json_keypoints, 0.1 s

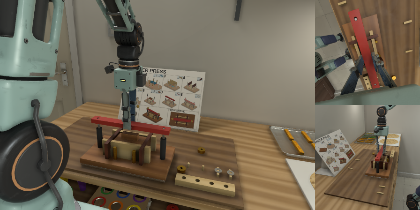R 431 -7 167, 0 1 -100, 100 0 0, 29. Base. Camera -159 -254 466, 91 23 -35, 26 -97 3
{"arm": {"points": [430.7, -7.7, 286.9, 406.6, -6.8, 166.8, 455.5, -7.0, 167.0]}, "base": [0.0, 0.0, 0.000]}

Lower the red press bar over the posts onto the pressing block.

{"arm": {"points": [430.7, -7.7, 285.7, 421.1, -6.9, 165.6, 441.2, -6.9, 165.7]}, "base": [0.0, 0.2, 0.000]}
